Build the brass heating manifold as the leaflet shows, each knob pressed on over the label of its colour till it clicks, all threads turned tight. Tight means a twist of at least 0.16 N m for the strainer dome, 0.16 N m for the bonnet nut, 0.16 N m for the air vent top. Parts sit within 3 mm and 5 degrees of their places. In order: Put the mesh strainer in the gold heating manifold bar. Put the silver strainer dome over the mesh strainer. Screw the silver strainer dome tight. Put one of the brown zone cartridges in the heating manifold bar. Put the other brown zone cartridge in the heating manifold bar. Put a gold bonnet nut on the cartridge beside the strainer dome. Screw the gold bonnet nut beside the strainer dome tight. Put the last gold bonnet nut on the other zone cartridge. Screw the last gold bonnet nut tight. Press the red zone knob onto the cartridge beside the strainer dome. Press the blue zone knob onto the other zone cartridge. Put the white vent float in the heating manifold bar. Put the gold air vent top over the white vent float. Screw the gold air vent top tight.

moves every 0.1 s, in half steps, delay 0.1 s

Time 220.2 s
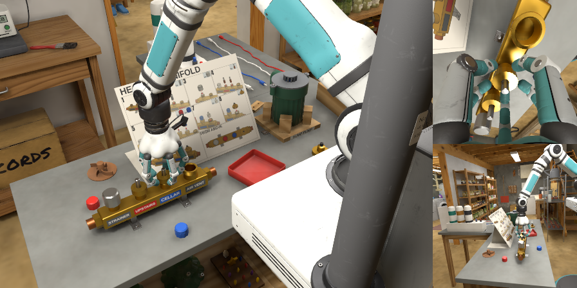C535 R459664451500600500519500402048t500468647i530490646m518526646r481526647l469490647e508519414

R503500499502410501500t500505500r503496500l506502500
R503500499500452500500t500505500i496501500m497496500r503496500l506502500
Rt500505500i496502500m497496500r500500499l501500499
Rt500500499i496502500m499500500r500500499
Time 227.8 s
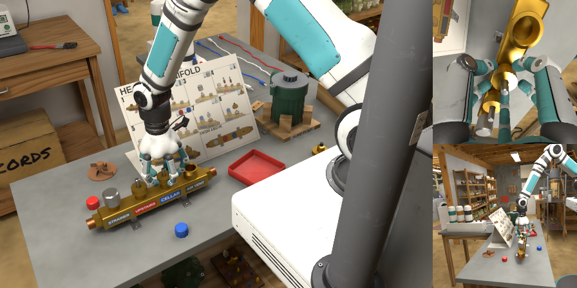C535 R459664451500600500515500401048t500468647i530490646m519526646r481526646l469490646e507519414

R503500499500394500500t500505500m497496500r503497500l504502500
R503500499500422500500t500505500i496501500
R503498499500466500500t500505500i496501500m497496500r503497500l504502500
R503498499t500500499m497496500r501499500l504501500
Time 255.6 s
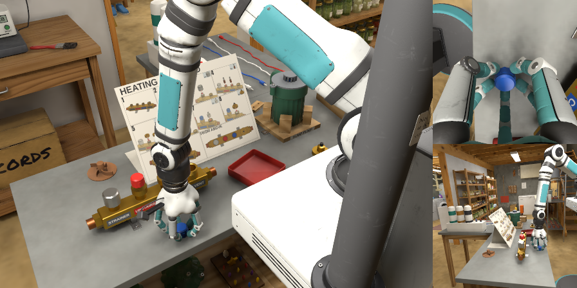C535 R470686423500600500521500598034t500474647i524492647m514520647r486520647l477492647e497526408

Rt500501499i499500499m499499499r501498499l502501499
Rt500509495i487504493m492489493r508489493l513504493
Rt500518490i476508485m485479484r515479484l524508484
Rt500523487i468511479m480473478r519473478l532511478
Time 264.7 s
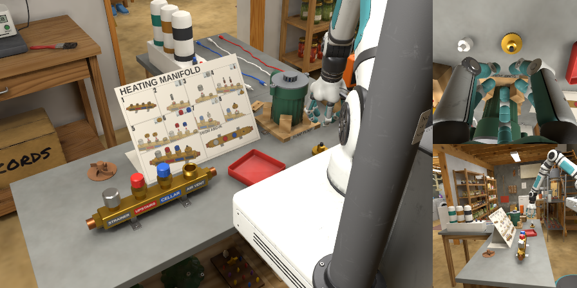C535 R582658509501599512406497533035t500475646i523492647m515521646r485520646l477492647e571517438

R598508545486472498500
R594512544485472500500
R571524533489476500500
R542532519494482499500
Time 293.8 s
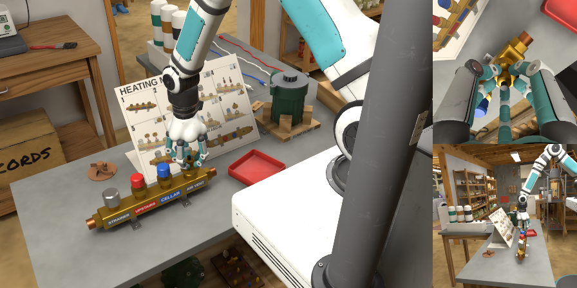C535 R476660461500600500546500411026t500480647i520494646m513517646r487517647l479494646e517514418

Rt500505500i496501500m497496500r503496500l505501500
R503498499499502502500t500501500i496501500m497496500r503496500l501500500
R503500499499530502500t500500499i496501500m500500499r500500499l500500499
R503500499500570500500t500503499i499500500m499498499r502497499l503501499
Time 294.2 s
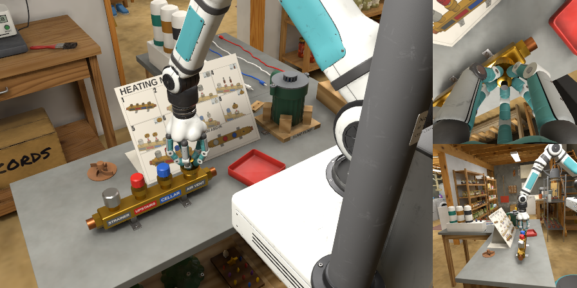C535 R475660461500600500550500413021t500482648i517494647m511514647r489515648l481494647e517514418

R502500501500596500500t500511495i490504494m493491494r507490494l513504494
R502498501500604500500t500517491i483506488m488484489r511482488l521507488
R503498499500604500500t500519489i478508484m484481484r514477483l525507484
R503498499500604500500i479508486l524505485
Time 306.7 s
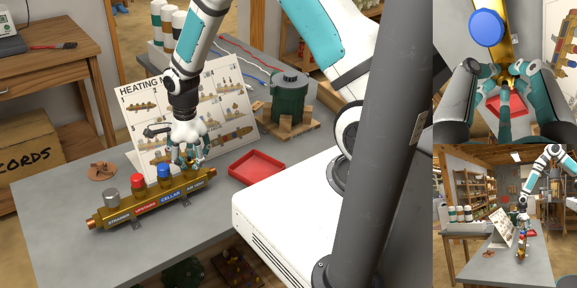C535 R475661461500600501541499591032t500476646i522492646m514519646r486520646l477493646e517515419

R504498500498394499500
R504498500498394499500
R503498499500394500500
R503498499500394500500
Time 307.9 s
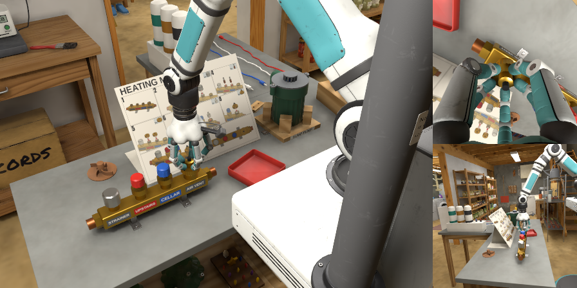C535 R476661461500600500407500462032t500476646i522492646m514519646r486520646l477493646e517515419

R502498501500394500500
R502498501500394500500
R503498499500394500500
R503498499500394500500
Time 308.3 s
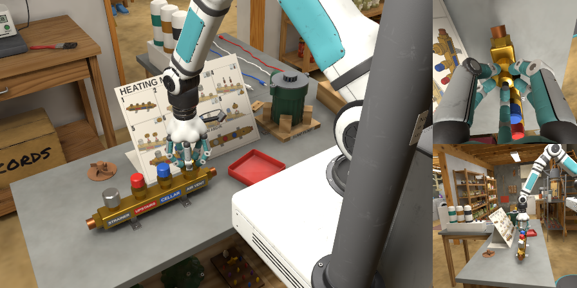C535 R475661461500600500462500407032t500476646i522492646m514519646r486520646l477493646e517515419

R503498499500394500500
R503498499500394500500t500503500i497501500m498497500r502497500l504501500
R503498499500394500500t500504500i496502500r503496500
R503498499500422500500t500504500m497496500l505501500
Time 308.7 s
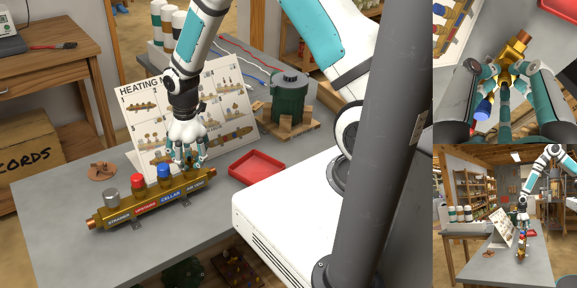C535 R475661461500600500539500408028t500478646i521493646m513517646r487518647l479493647e517515419

R503498499500466500500t500504500i496502500m497496500r503496500l505501500
Rt500504500i496501500m497496500r503496500l505502500
R503498499500502500500t500504500i496501500m497496500r503496500l500501500
R504500500500530500500t500499500i495501500m500500499r500500499
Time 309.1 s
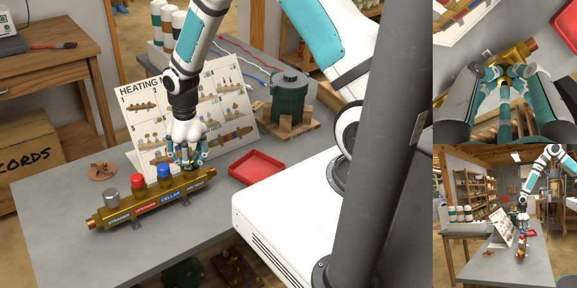C535 R475661461500600500552500415021t500482647i517494647m511515647r489515647l482494648e517515419

R504500500500570500500t500504498i494502497m496495496r504494496l508503496
R503500499499596502500t500510494i487505491m490488491r509486491l518505490
R502498501500604500500t500517490i480509485m486482486r513479485l526507484
R502498501500604500500i479509485m485482486r512478485l526506484
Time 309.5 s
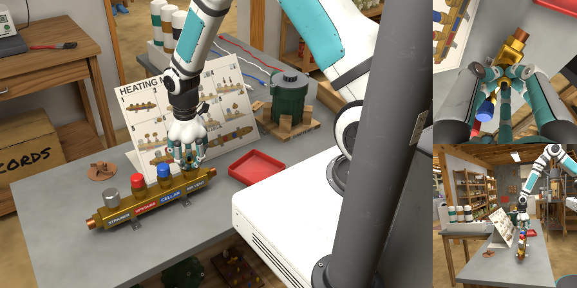C535 R476661461500600500492500400018t500483646i515494646m510513646r491515646l482495647e517515419

R502498501502604501500l526506484
R502496501502606501500r511478485
R502496501500606500500
R502496501500604500500r510477485
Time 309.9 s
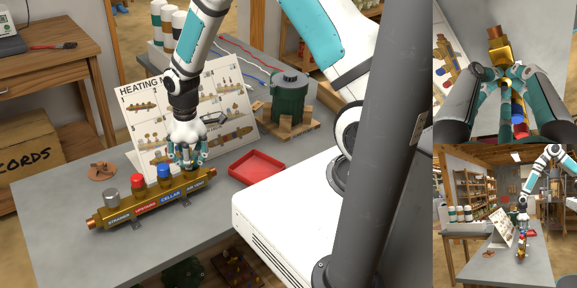C535 R475661461500600500424500435018t500483645i515495646m510513646r492515646l483495647e517515419

R504496502500604500500
R504496502500604500500
R504498502500604500500
R504498502500604500500
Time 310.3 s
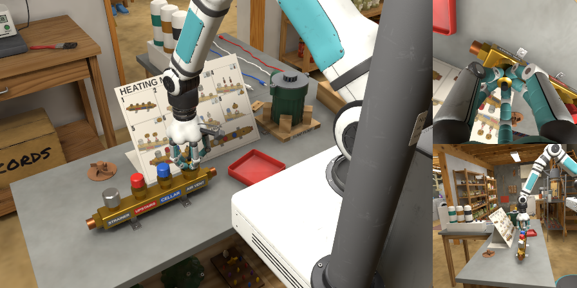C535 R475661461500600500400500506018t500483645i515495646m510513646r492515646l483495647e517515419

R504496502500606500500
R504496502500606500500i479510485r509477485l525505484
R505498502500604500500
R505498502500604500500
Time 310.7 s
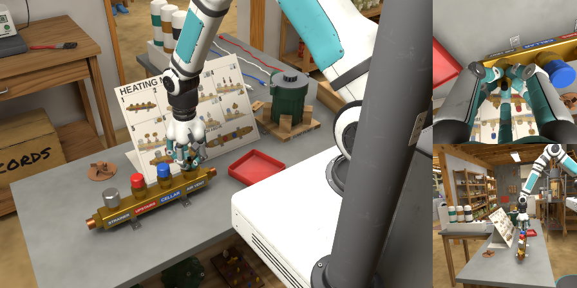C535 R475661461500600500434500575018t500483646i516496646m510513646r491515646l484494646e517515419

R505496502501604498500
R506496501501604498500
R506498501500604500500
R506498501500606500500i479508485m485484487r508477485l524507484
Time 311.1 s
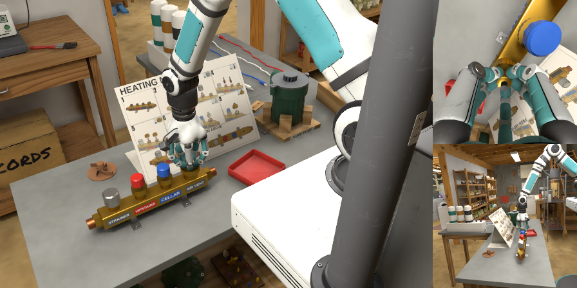C535 R475662461500600500505500600017t500483646i516496646m510512646r491514646l484494647e516515419

R506496501500606500500
R507498499500604500500
R507498499500604500500
R505496498500604500500
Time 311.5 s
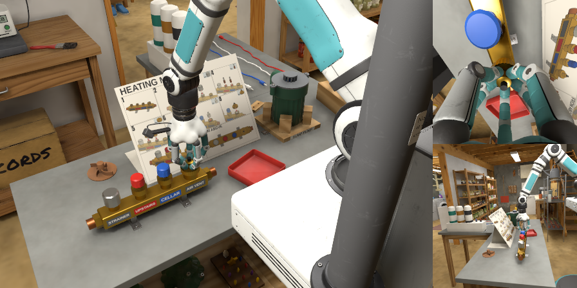C535 R475662461500600500574500567017t500483646i515496646m509512645r490513646l483493647e517515419

R505496498500604500500
R505498498500604500500t500516491i479507486m487484488r510478486l524509484
R505496498500604500500
R503496497501606498500
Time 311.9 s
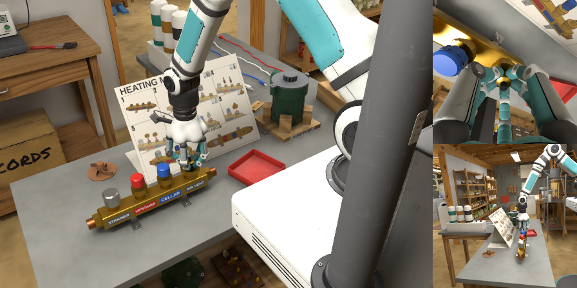C535 R475662461500600500600500496017t500483646i515496645m509513646r490513646l483493647e517515419

R503498497501604498500i479506486l524510484
R503498499502578501500
R503498499502536501500
R503496499500508500500t500514492i482504489m490487490r508481488l521509487
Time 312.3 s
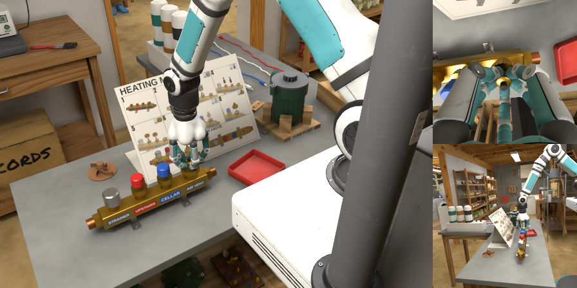C535 R476662461500600500583500444017t500483646i515496645m509513646r490513646l483493647e517515419

hold
Rr510482488
Rt500507497i491502495m495493496r504490495l511504494
Rt500499500i500501500m499500500r500499500l501500500
R503498499500498500500i501500500m500501500r499500500l499500500
R503498499500496500500r499500500
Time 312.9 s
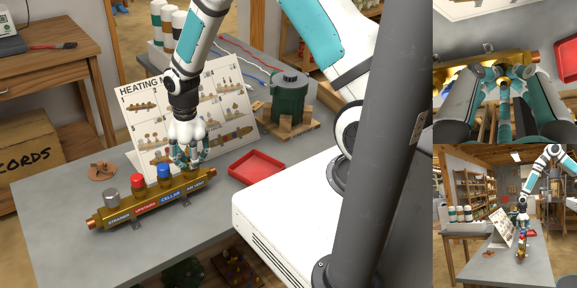C535 R476661461500600500583500445020t500481647i517495646m510514646r489515647l481493648e517515419

Rt500500499i500500499m500501499r499500499l500500499
R503498499500498500500t500499499i501500499m501501499r499501499l499500499
R503498499500498500500t500496499i504499499m502503499r497503499l496499499
R503498499500498500500t500495500m502503500
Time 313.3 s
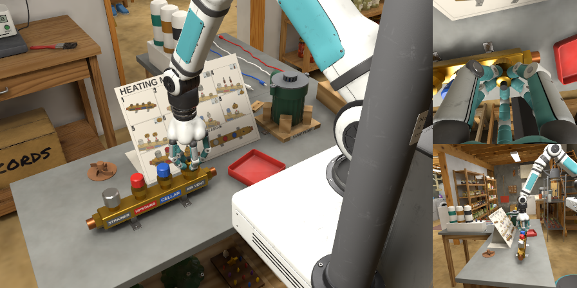C535 R475661461500600500585500447024t500479646i518495645m511515645r488516646l480492647e517515419

R503498499500472500500t500497500i503499500r498503500
R502498501500430500500t500500501i502499501m502503501
R502498501500404500500t500500501i502499501m502502501l499501500
R503498499499398502500l500501500
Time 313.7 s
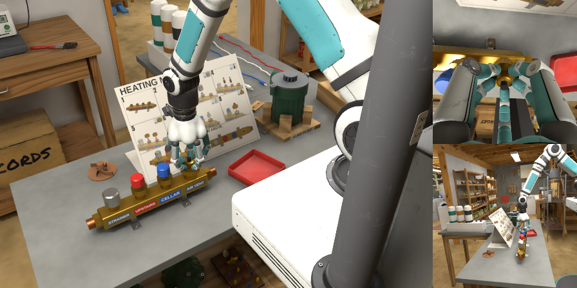C535 R475661461501600500599499487030t500477646i521494646m513518646r486519646l477492646e516515419

R503498499499398502500
R503498499500398500500m501501500
R503498499500396500500
R503498499500396500500
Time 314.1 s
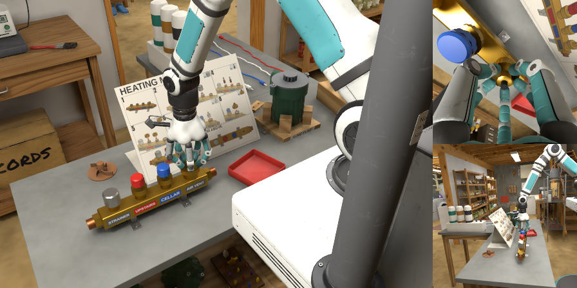C535 R475661461500600500580500560032t500476647i522493646m514519646r486519646l477492646e516515419

R503498499500398500500
R503498499500398500500
R502498501500396500500
R502498501500396500500
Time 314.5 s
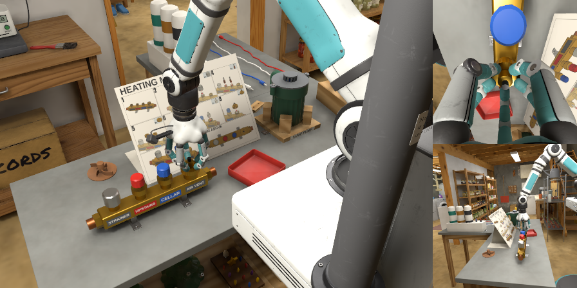C535 R475661461500600500516499599032t500476647i522493646m514519646r486519646l477492646e516515419

R503498499500398500500
R504498500498398499500
R503498499498396499500t500504500i497500500m498497500r502498500l503501500
R503498499499396502500t500505500i496501500r503497500l504502500
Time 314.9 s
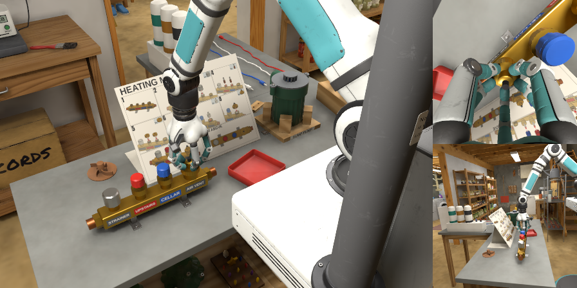C535 R475661461501600500443500582031t500477647i522493646m514519646r486519646l477492646e517515419

R503498499499424502500t500505500m497496500l504502500
R503498499500468500500t500505500i496501500m497496500r503496500l505502500
Rt500505500i496501500m497496500r502496500l505501500
Rt500505500i501500500m500499500r502496500l505501500
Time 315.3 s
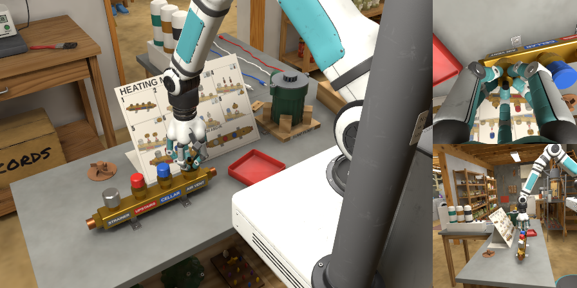C535 R475661461500600500419500558021t500482647i518494647m511516647r489515647l482494647e517515419

R504500502500528500500t500500499m501500500r500501500l503501500
R504500502500570500500t500511494i485505492m491487492r509488492l514505492
R503500499500596500500t500520487i472509482m482476481r516477481l525508482
R501498498502602501500t500524484i467511476m478473475r518474477l529509477
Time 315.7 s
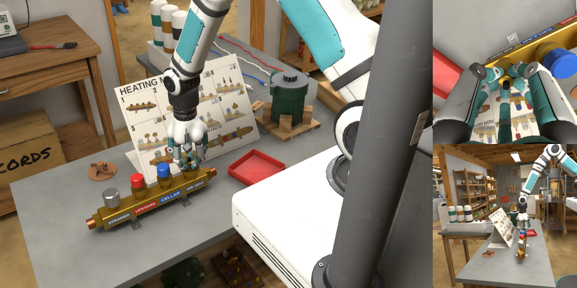C535 R476662461500600500451500587018t500484647i518494646m512514647r490513646l486496646e517515419

R500498500502604501500t500526482i466511474m477472472r520474475l531509475
R502496501500604500500t500525483l530509475
R502496501500604500500m478472473
R501496503502604501500r521476476
